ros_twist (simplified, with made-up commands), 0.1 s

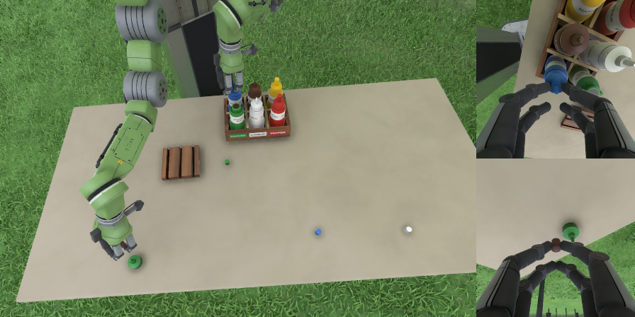R 475 -594 846, 15 -38 -91, 94 34 1, 10, tips 18 -12 146, 18 14 146, -18 6 146, -18 -6 146. L 226 -59 928, -1 -12 -99, 98 -17 1, 15, tips 19 15 146, 18 -16 145, -18 -15 146, -18 15 146. Base. Camera 788 -350 1595, -42 22 -88, 55 83 -5

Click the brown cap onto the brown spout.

right_twist: {linear: {x: 0.040, y: 0.237, z: 0.053}, angular: {x: -0.02, y: -0.03, z: 0.50}}
right_gripper: {position: 0.000}
right_thumb: {thumb_x: 0.000, thumb_y: 0.000, thumb_z: 0.000}
right_index: {index_x: 0.000, index_y: 0.000, index_z: 0.000}
right_middle: {middle_x: 0.000, middle_y: 0.000, middle_z: 0.000}
right_ring: {ring_x: 0.000, ring_y: 0.000, ring_z: 0.000}
left_twist: {linear: {x: -0.003, y: 0.001, z: -0.027}, angular: {x: 0.00, y: 0.00, z: 0.00}}
left_gripper: {position: 0.017}
left_thumb: {thumb_x: 0.000, thumb_y: 0.000, thumb_z: 0.000}
left_index: {index_x: 0.000, index_y: 0.000, index_z: 0.000}
left_middle: {middle_x: 0.000, middle_y: 0.000, middle_z: 0.000}
left_ring: {ring_x: 0.000, ring_y: 0.000, ring_z: 0.000}
cmd_vel: {linear: {x: 0.000, y: 0.000}, angular: {z: 0.00}}
